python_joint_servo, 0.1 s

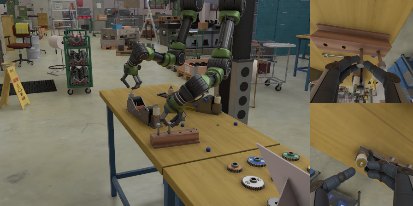R joints -30 22 87 -42 -101 -108, 566 -27 130, 0 -3 -100, -59 81 -2, 23, tips 0 -21 129, 12 20 131, -12 20 131. L joints 44 29 67 48 -84 145, 551 490 100, -3 -51 -86, 100 -5 0, 9, tips 0 13 145, 12 -12 147, -12 -14 146. Torso joints 749. Base. Camera 1073 1641 595, -35 -89 -30, -93 37 0
right.servo_j([-0.524, 0.379, 1.523, -0.734, -1.761, -1.884])
right.gripper.move(0.023)
right.move_thumb(0.000, -0.021, 0.129)
right.move_index(0.012, 0.020, 0.131)
right.move_middle(-0.012, 0.020, 0.131)
left.servo_j([0.761, 0.499, 1.164, 0.831, -1.470, 2.526])
left.gripper.move(0.009)
left.move_thumb(0.000, 0.013, 0.145)
left.move_index(0.012, -0.012, 0.147)
left.move_middle(-0.012, -0.014, 0.146)
torso.move(0.749)
base.move(0.000, 0.000, 0.000)

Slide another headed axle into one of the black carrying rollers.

right.servo_j([-0.524, 0.380, 1.528, -0.736, -1.766, -1.890])
right.move_thumb(0.000, -0.020, 0.129)
right.move_middle(-0.012, 0.019, 0.131)
left.servo_j([0.761, 0.499, 1.182, 0.830, -1.482, 2.538])
left.gripper.move(0.000)
left.move_thumb(0.000, 0.000, 0.139)
left.move_index(0.012, -0.001, 0.142)
left.move_middle(-0.012, -0.002, 0.142)
